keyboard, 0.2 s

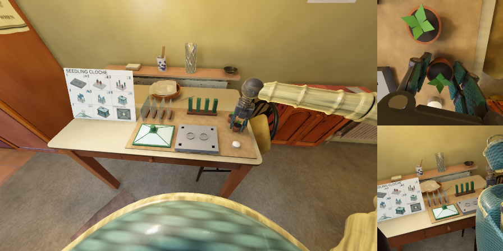R 275 510 495, 0 100 0, 92 0 -40, 45. Camera 1320, 0 72 70, 100 0 0

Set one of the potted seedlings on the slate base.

> x4
